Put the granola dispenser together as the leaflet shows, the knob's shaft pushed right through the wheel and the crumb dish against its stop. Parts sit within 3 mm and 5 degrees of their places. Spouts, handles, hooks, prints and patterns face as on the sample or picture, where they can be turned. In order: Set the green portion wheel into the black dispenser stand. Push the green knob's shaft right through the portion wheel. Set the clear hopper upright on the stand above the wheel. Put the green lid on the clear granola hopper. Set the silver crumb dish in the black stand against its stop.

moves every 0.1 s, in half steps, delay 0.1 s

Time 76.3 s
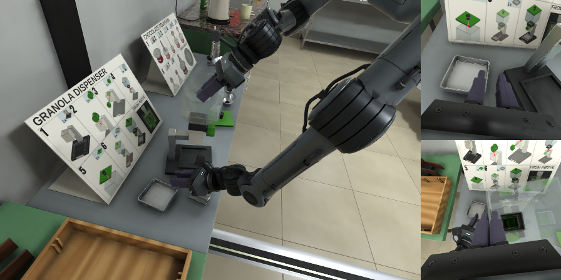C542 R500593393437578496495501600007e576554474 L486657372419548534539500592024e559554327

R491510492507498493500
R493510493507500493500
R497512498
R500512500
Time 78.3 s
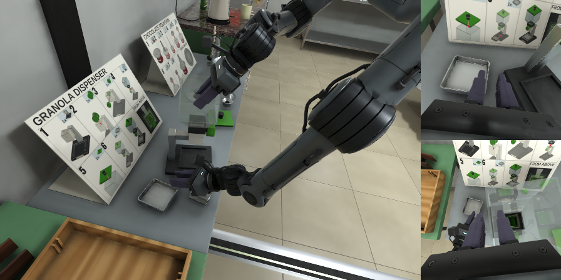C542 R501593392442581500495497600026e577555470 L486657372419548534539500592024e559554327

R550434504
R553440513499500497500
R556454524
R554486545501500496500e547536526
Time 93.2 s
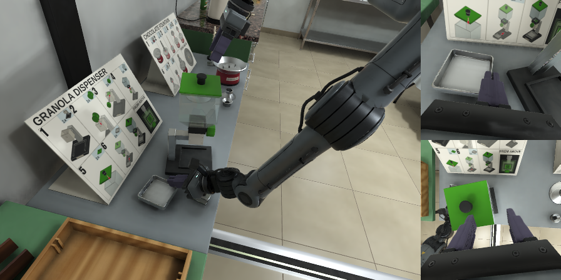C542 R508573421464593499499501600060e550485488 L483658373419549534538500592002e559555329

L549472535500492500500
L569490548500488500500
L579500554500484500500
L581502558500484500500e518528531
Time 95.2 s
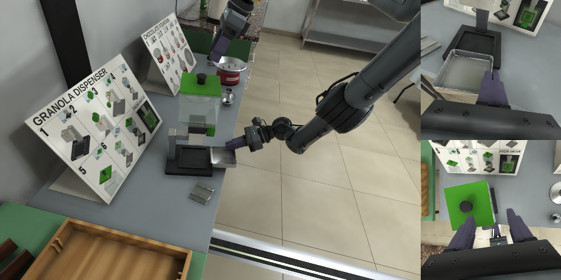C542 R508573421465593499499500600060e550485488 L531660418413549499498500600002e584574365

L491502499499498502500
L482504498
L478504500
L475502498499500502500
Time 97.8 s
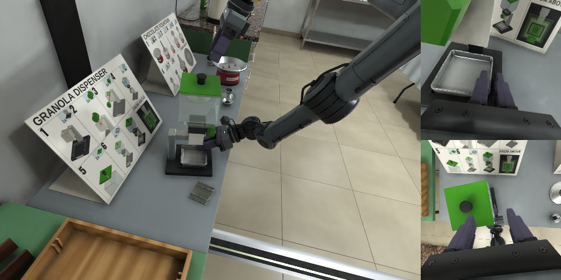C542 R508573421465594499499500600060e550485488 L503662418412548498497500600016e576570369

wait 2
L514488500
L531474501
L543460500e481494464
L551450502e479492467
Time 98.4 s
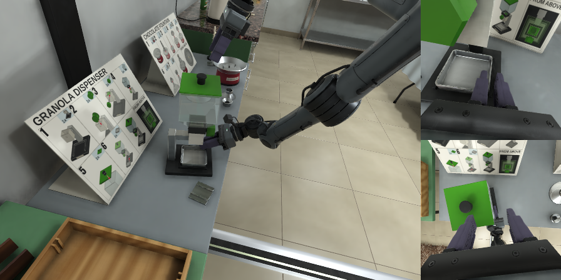C542 R508573421465593499499500600060e550485488 L508658418412548498497500600016e574570363

L553444503e480492475
L554446502499500502540e484494487
L536462500499500502540e489496498
L519480500500498500540
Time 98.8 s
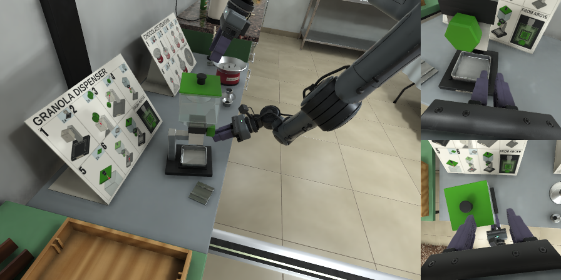C542 R508573421465594499499500600060e550485488 L520646418412548498498500600016e570568359

L509486501500498500540
L508488503499500502540
L507490500499500502536
L509490501
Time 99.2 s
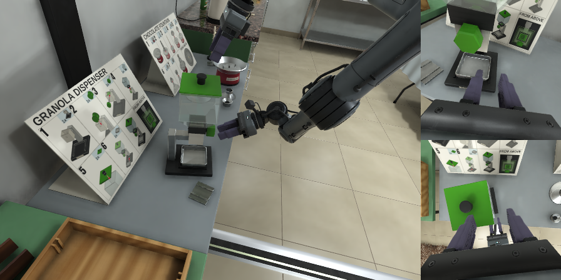C542 R508573421465593499499500600060e550485488 L522643418412548497497501600046e570568360

L509488501
L509488501e507502497
L512490503501500498500e516508494
L525494521503502495500e553526485
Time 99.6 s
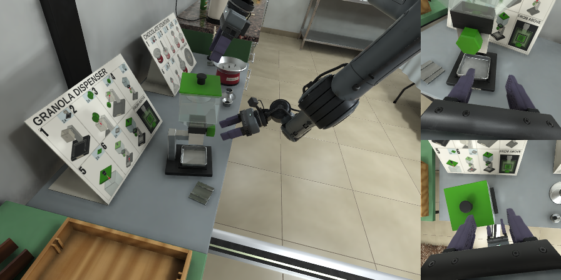C542 R508573421465593499499500600060e550485488 L524641418412548497497501600060e571568359

L522492524504504498500e596540477
L505488492499500504500e613538469
L501480472497496505500e590524473
L509476482e553512482
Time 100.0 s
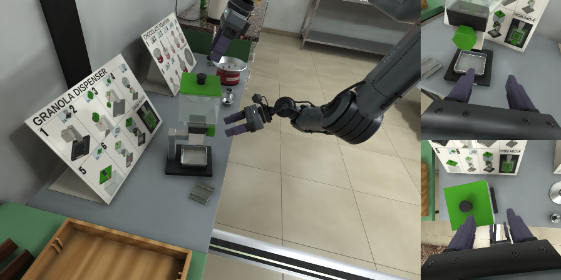C542 R509573421465594499499500600060e550485488 L527639419413549498497500600060e591576354

L509482497e524506492
L504494501
hold
hold
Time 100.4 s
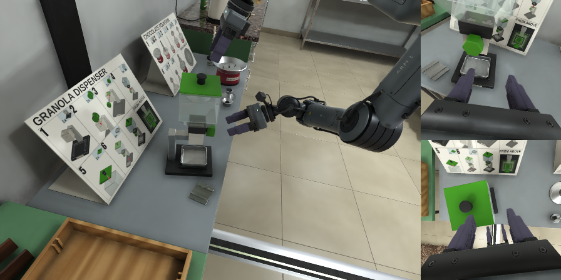C542 R508573421465594499499500600060e550485488 L528636418412548497497500600060e594576353

hold
hold
hold
hold
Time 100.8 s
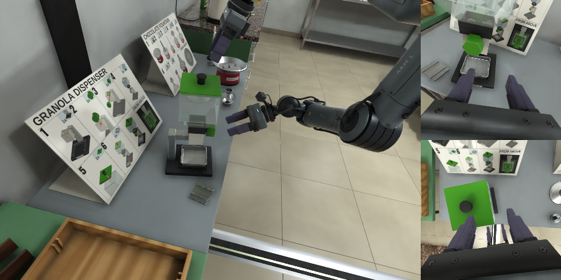C542 R508573421465593499499500600060e550485488 L529636418412548497497500600060e594576353

hold
hold
hold
hold
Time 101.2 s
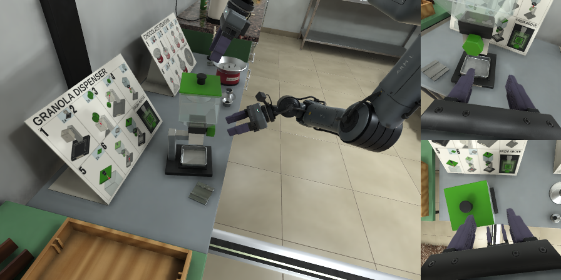C542 R508573421465593499499500600060e550485488 L529636418412548497497500600060e594576353

done
